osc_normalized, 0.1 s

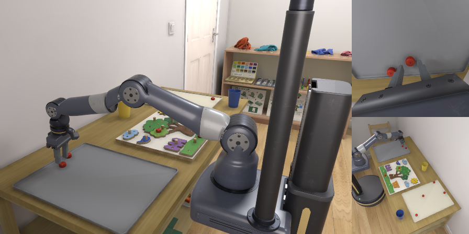R 746 128 867, 12 3 -99, -22 98 0, 38. Base. Camera -74 774 1449, 39 -83 -39, -90 -43 1

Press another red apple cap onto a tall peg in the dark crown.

[-0.001, 0.000, -0.039, 0.000, 0.000, 0.000, 0.31, 0.000, 0.000, 0.000]
